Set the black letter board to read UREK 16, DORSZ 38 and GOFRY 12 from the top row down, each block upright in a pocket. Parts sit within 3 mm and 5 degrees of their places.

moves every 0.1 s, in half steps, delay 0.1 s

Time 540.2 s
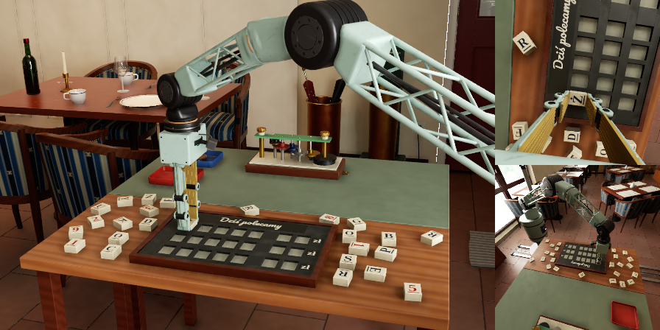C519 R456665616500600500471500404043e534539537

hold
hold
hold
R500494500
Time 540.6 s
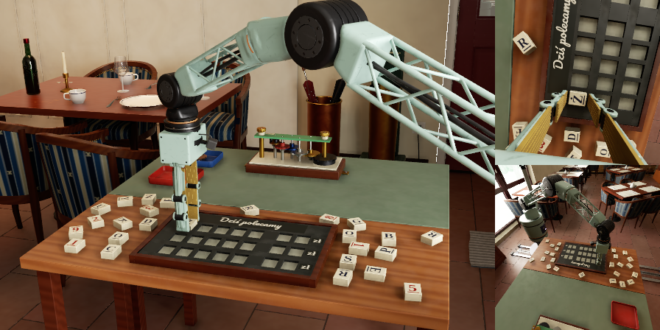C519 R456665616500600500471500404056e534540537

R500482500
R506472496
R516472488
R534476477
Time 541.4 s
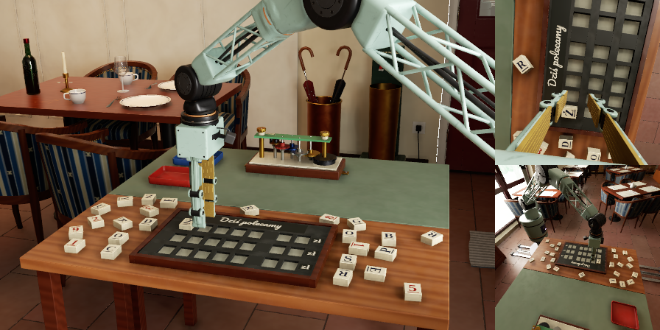C519 R472658604499600501470501405056e545515529

R611498420
R611498420
R611498420496502496500
R611498420496504496500
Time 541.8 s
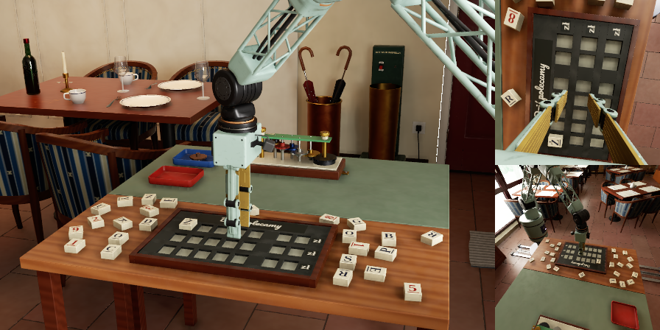C519 R495658587498600502468501405056e557496520

R611500420
R611500420496502496500
R611500420496502496500
R611500420496504496500
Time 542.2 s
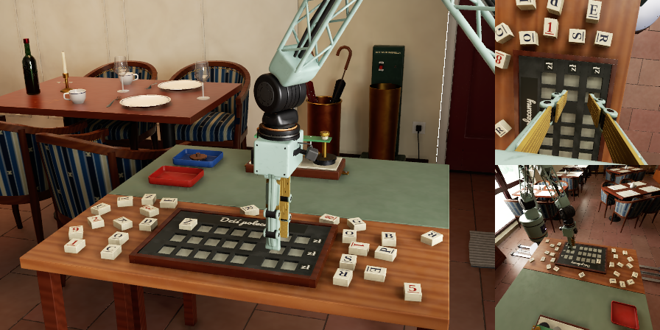C519 R518658570498600502466501406056e569482512

R611502420
R605508424
R593514431496502494500
R577516445
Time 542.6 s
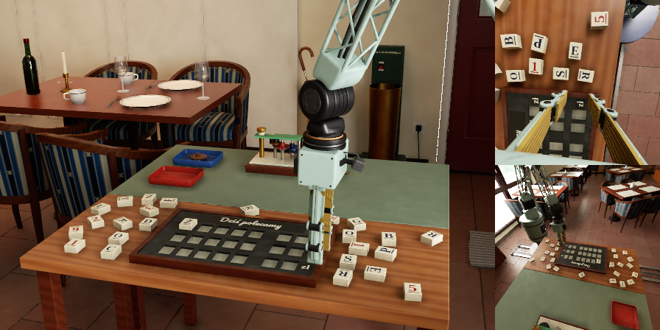C519 R540659554498600502464501407056e579474505

R551516465496502496500
R528514480
hold
R502502498
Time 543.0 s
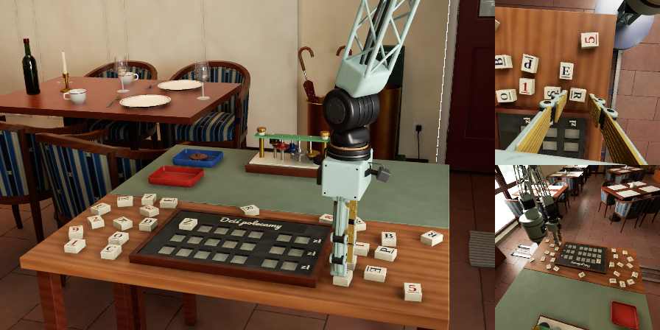C519 R547662549498600501463501407056e582472505

hold
hold
R500512502
R500522502
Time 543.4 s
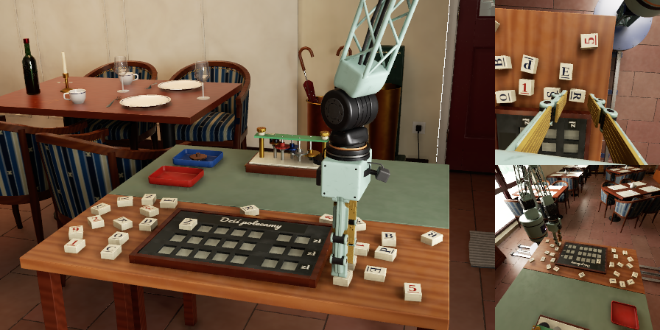C519 R547662549499600500463500407056e581473505

R500530502
R502526500
R500516500
hold
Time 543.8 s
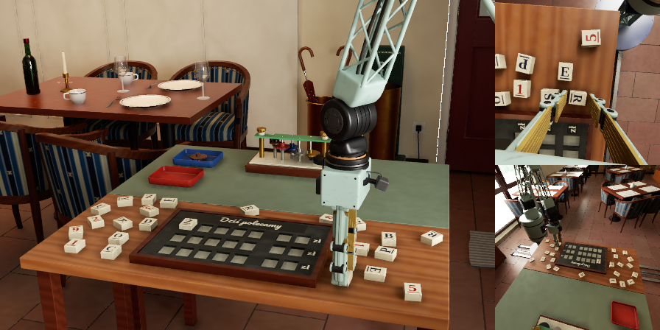C519 R547668549500600500463500407056e578476509

hold
hold
R500500500500500500478
hold
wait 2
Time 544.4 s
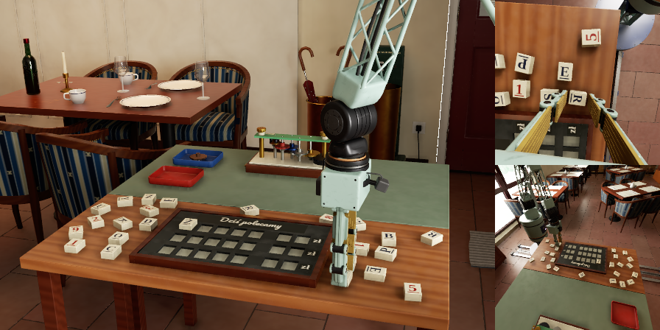C519 R547668549500600500463500407053e578476509

hold
hold
R500498500
R500484500
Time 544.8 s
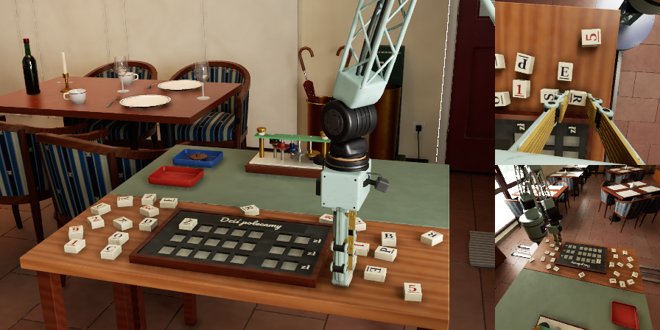C519 R547668549500600500463500407043e578476509

R500470502
R494456506500508500500
R484454516500520500500
R468462528498542498500
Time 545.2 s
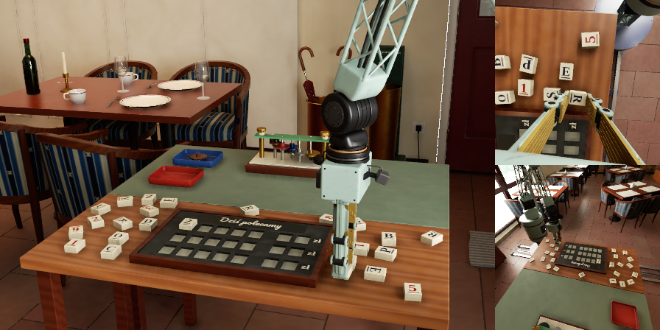C519 R547662550499600501461500408043e581473506

R451474541498560500500
R441488549498572500500
R437498553500578502500
R433504557502582502500
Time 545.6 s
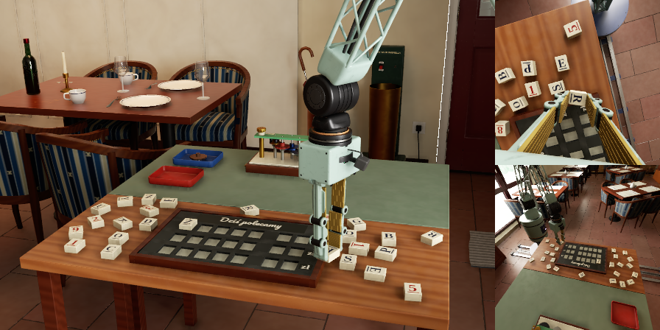C519 R537656559501600499425500434043e578476508

R433502557502584502500
R435500557502584502500
R435500557504582502500
R433500555504582502500
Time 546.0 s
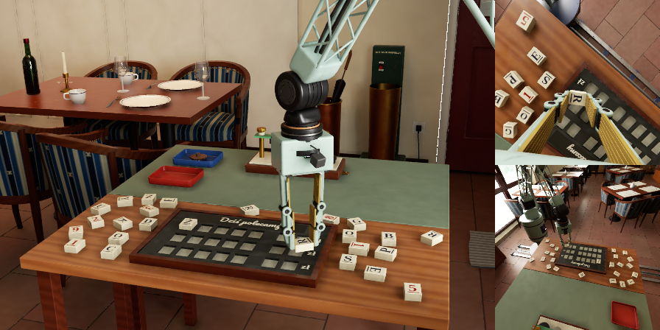C519 R525656569501600499402501481043e572481512

R433502555502582502500
R433502557502584504500
R435502557502582504500
R435500555504582502500
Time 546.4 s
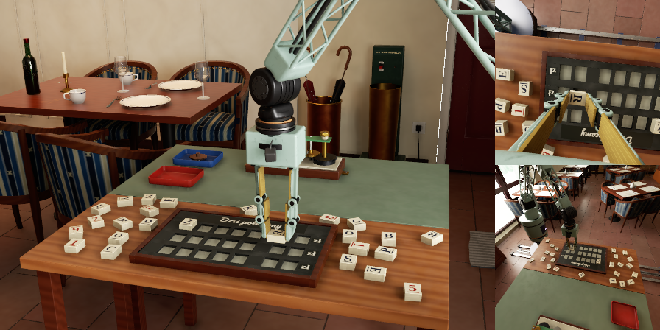C519 R509656582501600499412501547043e564491519

R435500557504582502500
R435502555504582502500
R435502557504584502500
R433502555502584502500
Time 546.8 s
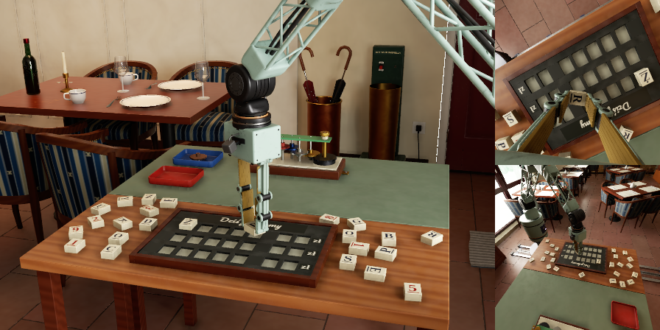C519 R498656592501600499446501584043e558498523

R435500555502580502500
R439500551504576504500
R449504543504564504500
R461510533504550502500
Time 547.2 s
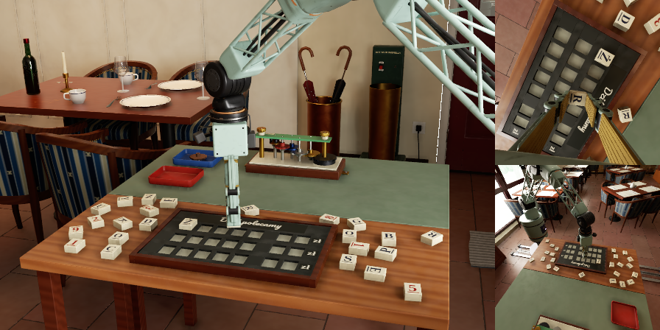C519 R484656603501600499502501600043e551510529

R474518522502532502500
R486524512502518502500
R494522506502508502500
R498518502
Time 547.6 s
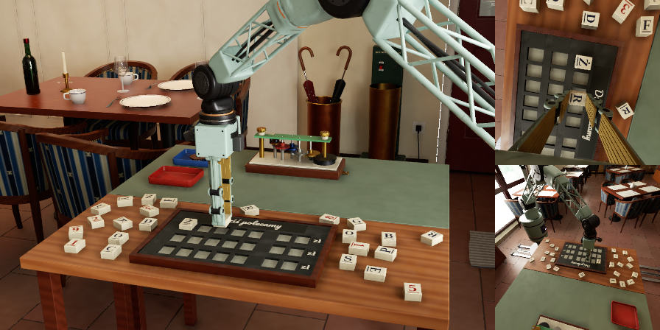C519 R478659609500600500528500596043e547517533

R500512500
hold
hold
hold
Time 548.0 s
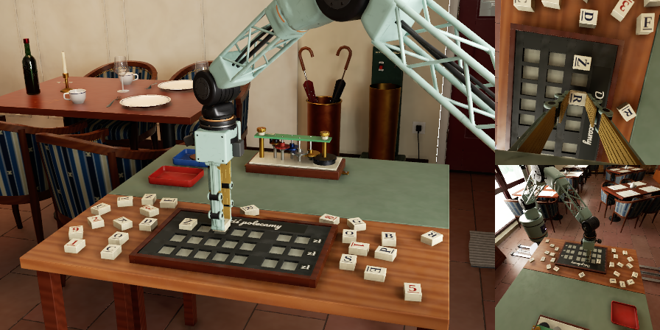C519 R478662609500600500529500596043e547518533

hold
R500504498
R498506498500502500500
R498508498
R500508500
R502510500
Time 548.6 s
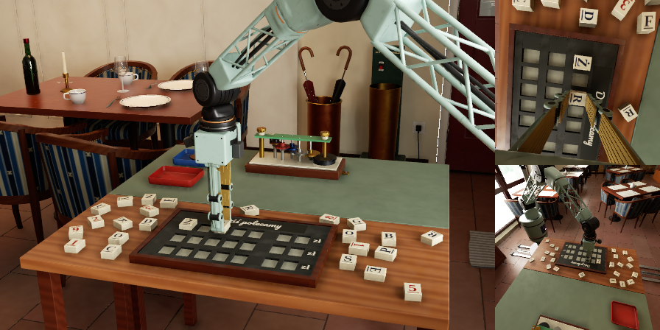C519 R478663609500600500530500595043e546519533

R500510500
hold
R500500500
hold
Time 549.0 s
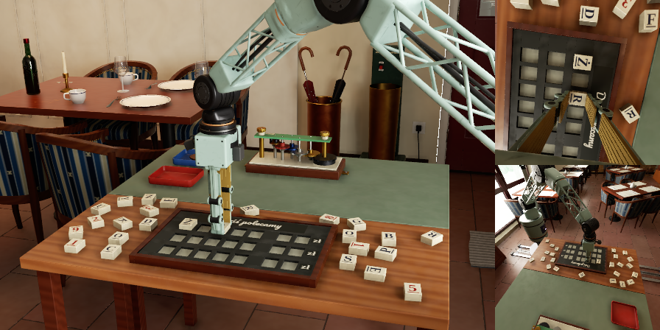C519 R478665609500600500530500595043e546519534

hold
R500500500500500500513
hold
hold
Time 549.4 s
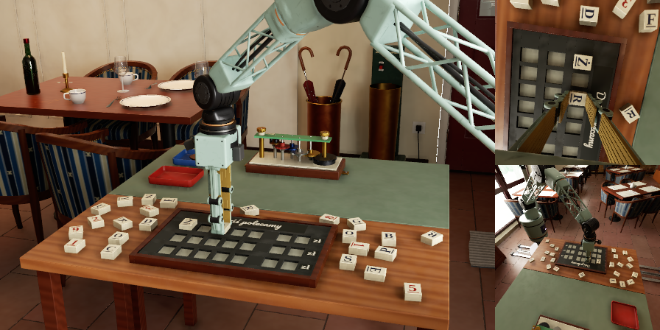C519 R478665609500600500530500595043e546519533

hold
hold
hold
R500492500
R500480500
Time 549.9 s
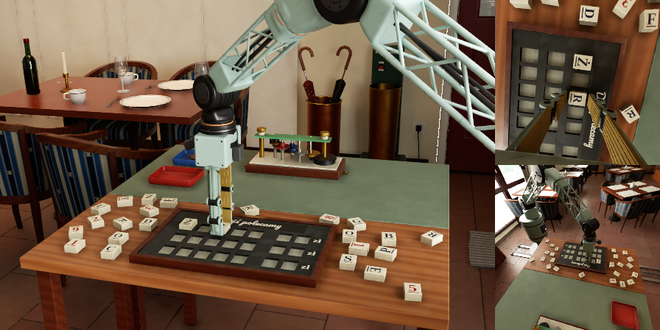C519 R478665609500600500530500595056e546519534

R506472496500496500500
R518472488500490500500
R542480475500480500500
R569484457500468500500
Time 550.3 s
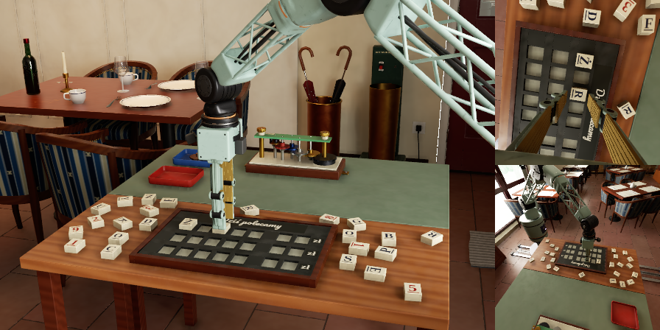C519 R482659606500600501523500597056e550513531

R593490441500454500500
R609494432498446500500
R619496426498440498500
R623498424498440498500
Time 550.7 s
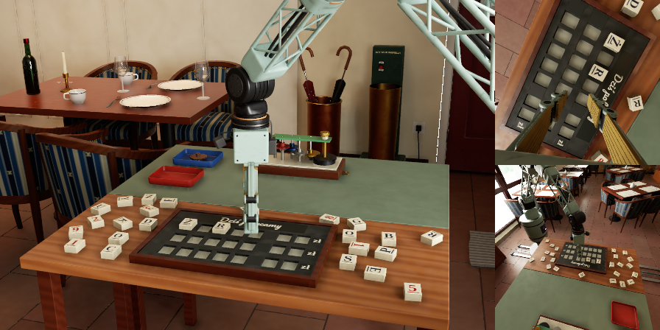C519 R500658595498600501492498600056e558500525

R621498422498440496500
R623500422496440494500
R623500424496438494500
R623500424496440494500
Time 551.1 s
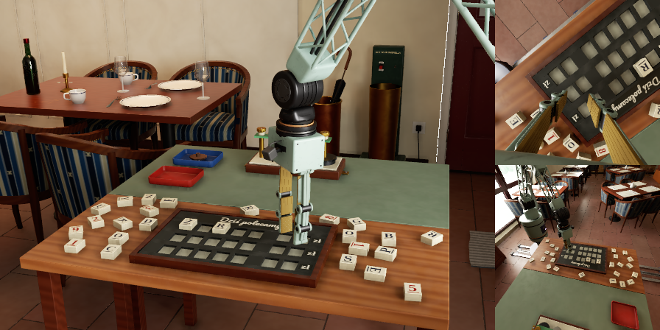C519 R528658577498600502445497584056e575482516

R623500424496440496500
R621504422496440494500
R617508428496442494500
R603514434496448494500
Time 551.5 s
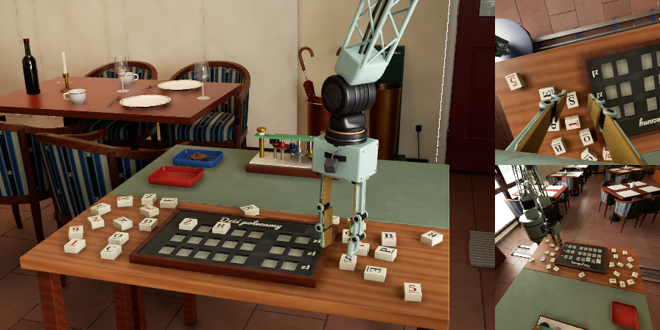C519 R553658561498600502416497553056e588472509

R581516449496460496500
R555516467496474496500
R530514482496486496500
hold
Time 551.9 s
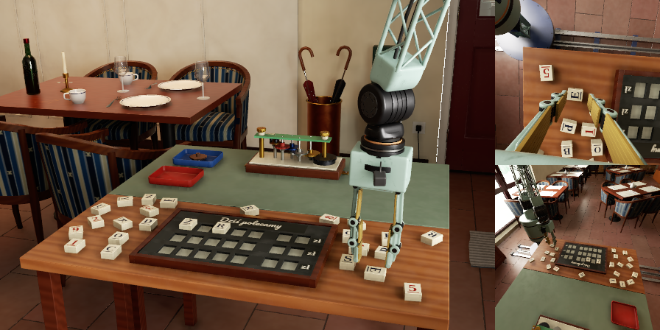C519 R566661553498600500406498534056e593470509

R500502500498498496500
R500500502
hold
R500506500
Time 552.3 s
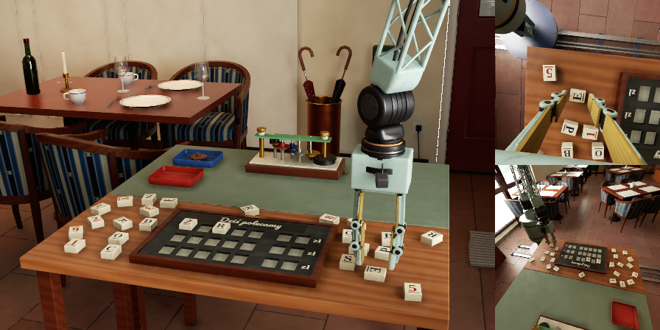C519 R566662553499600500406499533056e593471509

R498518502
R498528502
R500530500
R500520498
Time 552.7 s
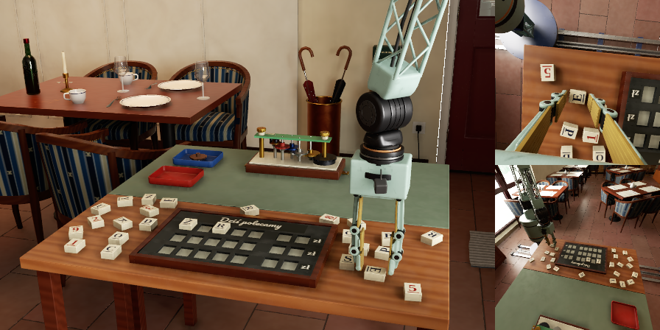C519 R566666553500600499406500533056e590474513

R500510500
hold
hold
R500500500500500500478
hold
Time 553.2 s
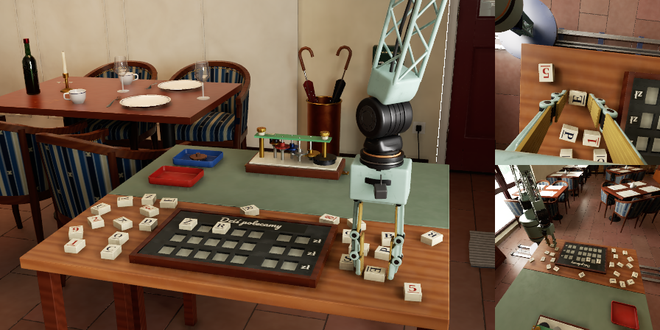C519 R566668553499600499406500533056e590474514

hold
hold
hold
hold
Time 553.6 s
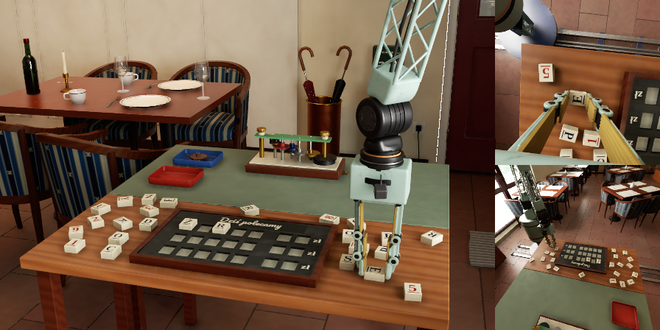C519 R566668553500600499406500533043e590474514

R500492500
R500476500
R494462504500496500500
R482454512500490500500
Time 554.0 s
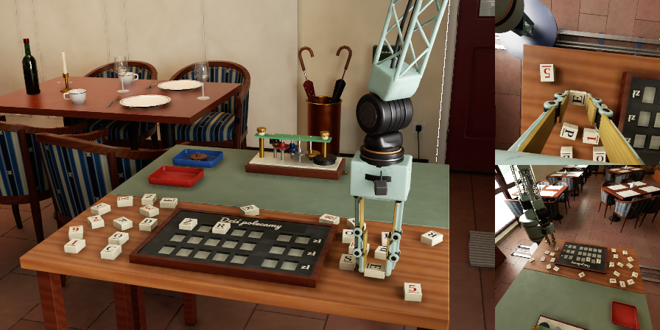C519 R565663553499600500405499532043e591472511

R462458527500478500500
R435466545500462500500
R411484563500446500500
R391494572500436500500
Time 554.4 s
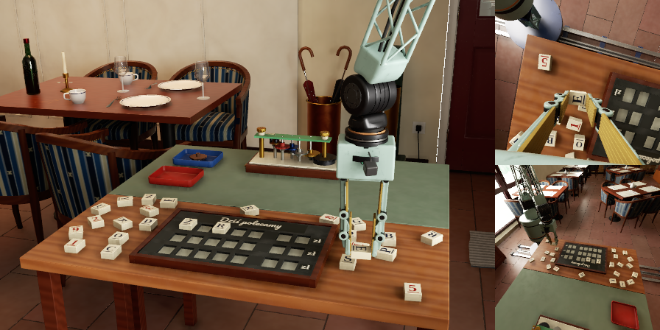C519 R556656560500600499401500513043e591470508

R381500578502432502500
R379502580502430504500
R381504582502428506500
R381502582504428506500
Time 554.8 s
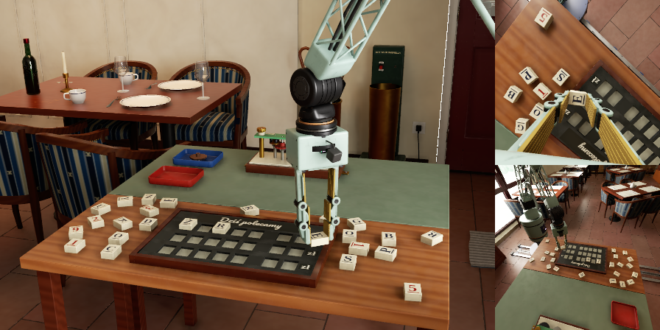C519 R532656576502600498406501465043e578480515

R381502580504430506500
R379502580504430506500
R383504580504432506500
R393504572504438506500
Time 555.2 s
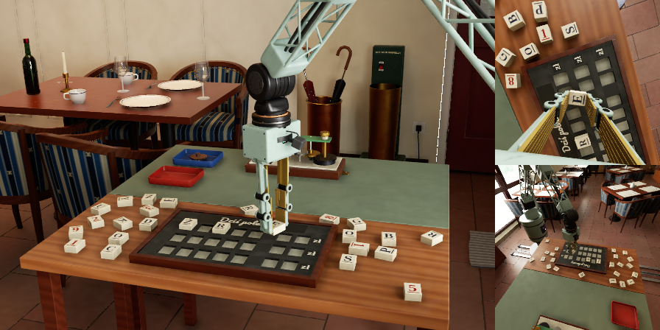C519 R505656594502600498440499420043e562497525

R413506561504448506500
R433510547504460506500
R454516531504472506500
R474524518504484504500
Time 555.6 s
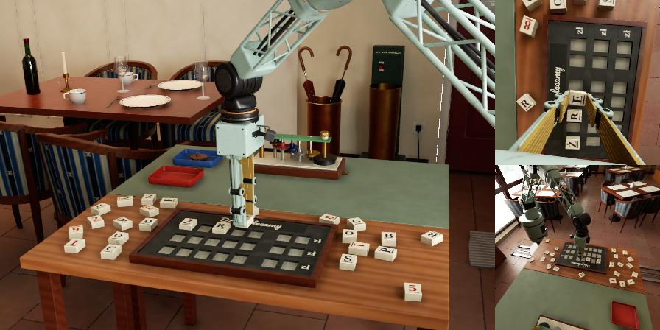C519 R491657603501600498465499406043e555506530

R488524510
R496522504502498502500
R500512500
hold
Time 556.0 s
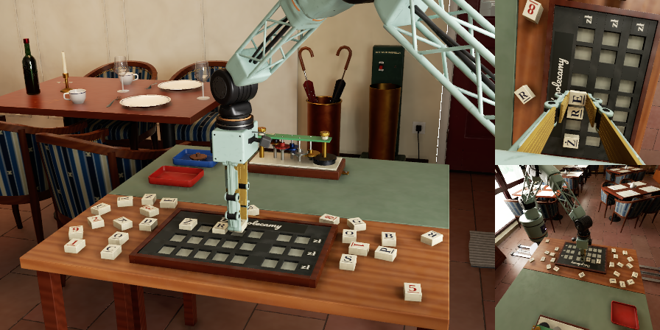C519 R489661605500600500470500404043e553511532

R502500500
hold
hold
R500502500
R500504502
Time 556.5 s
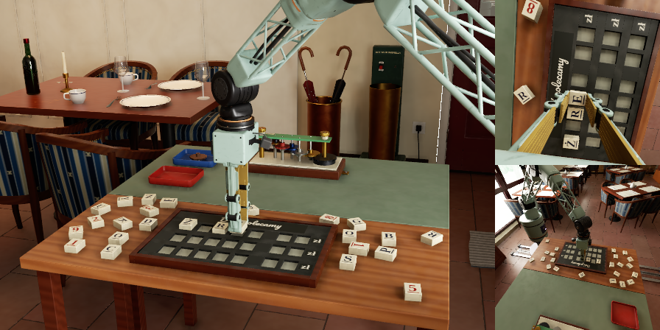C519 R489662605500600500470500405043e553511532

R498508502
R500508502
R500510500
R500510500
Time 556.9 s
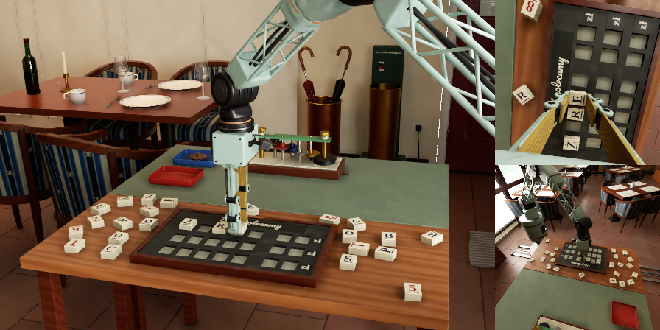C519 R489663606500600500470500405043e552512532

R500510500
R500506500
R500502500
hold
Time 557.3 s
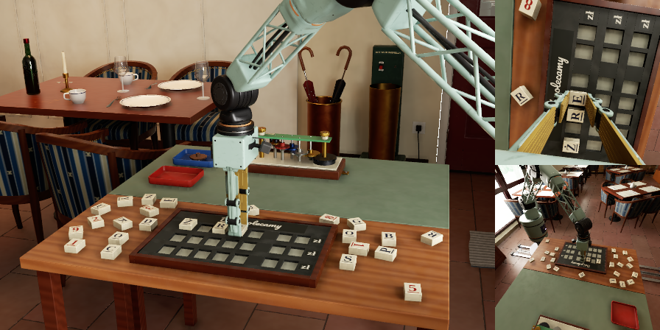C519 R489665605500600500470500405043e552512533

hold
R500502500500502502513
hold
R500502500500500500500
hold
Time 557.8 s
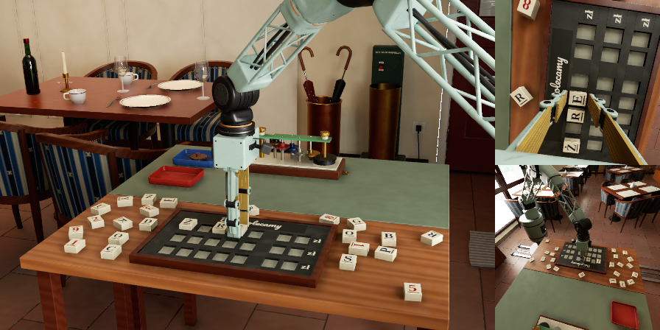C519 R489665605499600500470500405056e552512533

R500494500
R500480500
R492470506500502500500
R478470518500506500500
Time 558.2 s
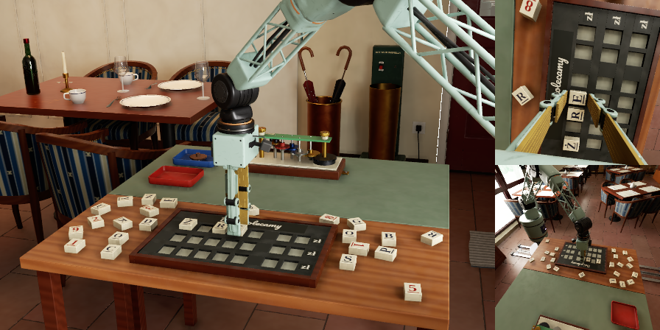C519 R488661606499600500469500405056e553511532

R453480535498512500500
R423488559500522500500
R405494573500526500500
R405498569500526500500
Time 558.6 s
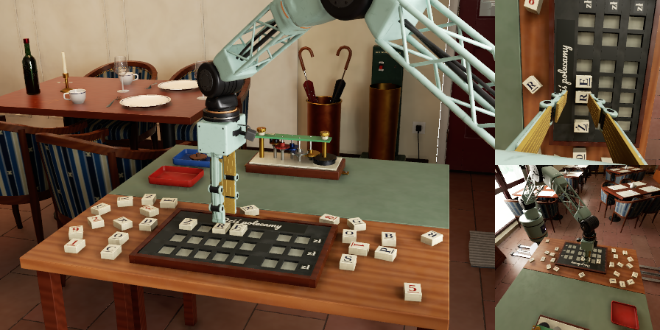C519 R477658614500600499459499409056e549518535

R415502563502524502500
R421504557504520502500
R435504549504516502500
R449506537504514502500
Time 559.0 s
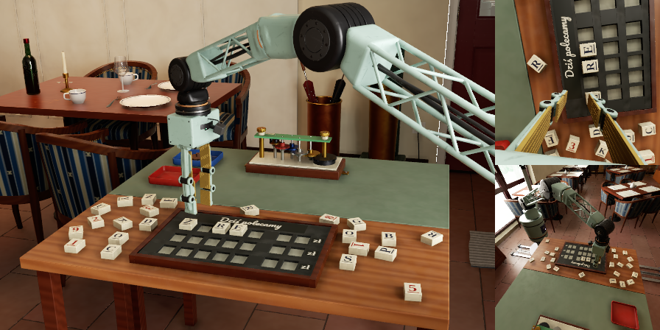C519 R461657627501600499445499416056e538542542

R472504522
R486504510
R498500502502500504500
hold
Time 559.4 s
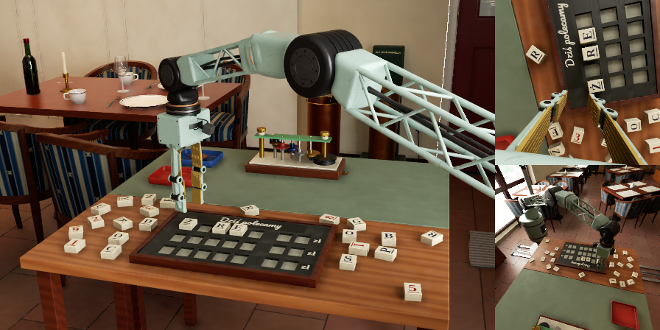C519 R456658631500600500441500419056e534554545

hold
hold
B505500500
B514500500
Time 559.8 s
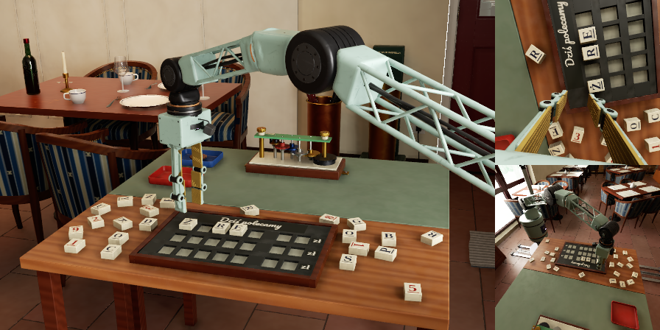C519 R456658630499600500441500419056e535553545

B527500500
B539500500
B549500500
B556500500
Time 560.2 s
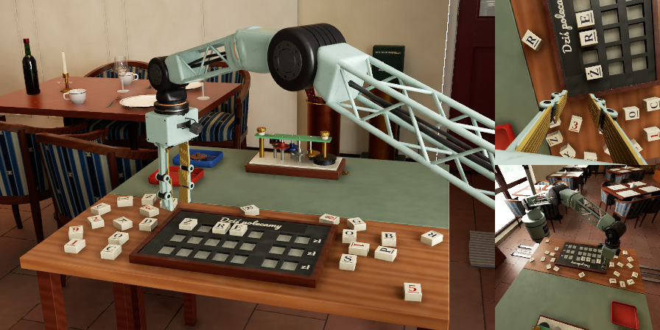C519 R444658634499600500441499419056e526552548

B562500500
B565500500
B565500501
R500500500 B562500501
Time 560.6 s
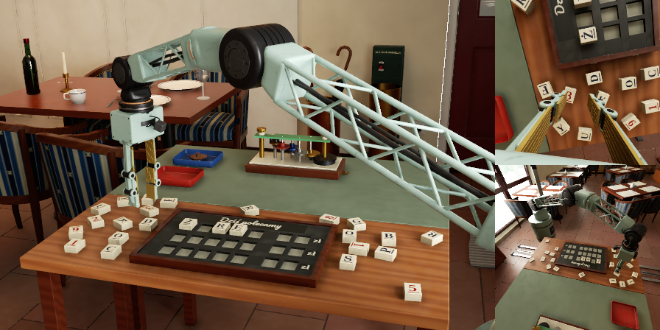C519 R417658643499600500441500419056e496552557

B558500500
B552500500
B544500500
B533500500
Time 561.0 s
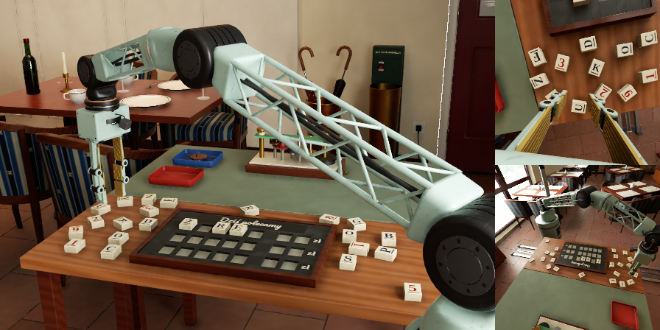C519 R395658649500600500442500419056e475553563

B521500500
B509500500
hold
hold
